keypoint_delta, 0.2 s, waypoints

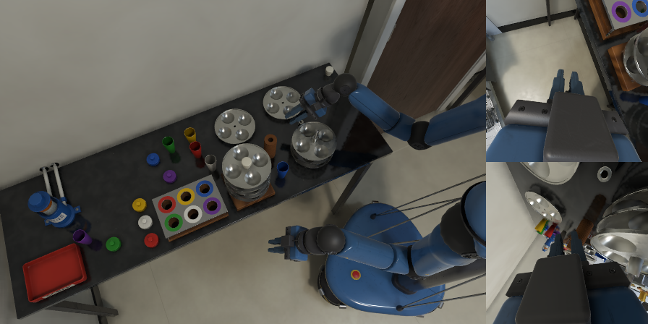R 142 1118 705, -74 65 -14, 62 59 -51, 18. L 64 1135 245, -64 76 9, 9 -4 100, 14. Base. Camera 1234, -3 90 43, 100 3 0

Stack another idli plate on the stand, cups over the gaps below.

R475512508496492499497498510 L500500500 B500500500
